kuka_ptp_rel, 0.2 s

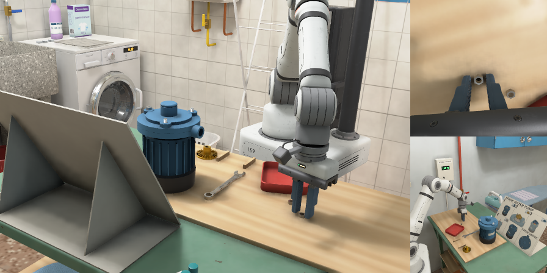R joints -39 36 93 0 52 -141, 504 365 31, 0 -1 -100, 0 -100 0, 21. Torso joints 422. Base. Camera 1234 792 493, -67 -66 -35, -71 71 3

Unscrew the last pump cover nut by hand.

PTP_REL {A1 0.03, A2 -1.87, A3 -1.45, A4 0.09, A5 3.38, A6 9.88}
